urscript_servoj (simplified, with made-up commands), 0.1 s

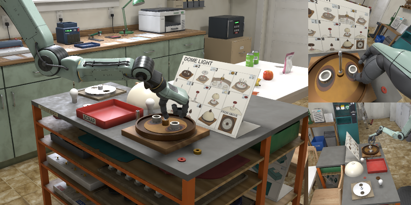R joints 33 21 73 30 -65 -19, 663 -223 113, 8 32 -94, 97 -23 0, 23, tips 20 27 148, 20 86 150, 8 52 89, -14 49 79. Torso joints 836. Base. Camera 147 -1456 606, 32 90 -31, 94 -33 -1
servoj([0.5781, 0.3729, 1.2682, 0.5292, -1.1324, -0.3351])
rq_move(205)
set_thumb([0.020, 0.027, 0.148])
set_index([0.020, 0.086, 0.150])
set_middle([0.008, 0.052, 0.089])
set_ring([-0.014, 0.049, 0.079])
set_torso([0.836])
set_base([0.000, 0.000, 0.0000])

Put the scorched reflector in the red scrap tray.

servoj([0.5712, 0.3832, 1.2590, 0.5942, -1.2097, -0.4641])
set_index([0.020, 0.085, 0.150])
set_base([0.000, 0.000, 0.0003])
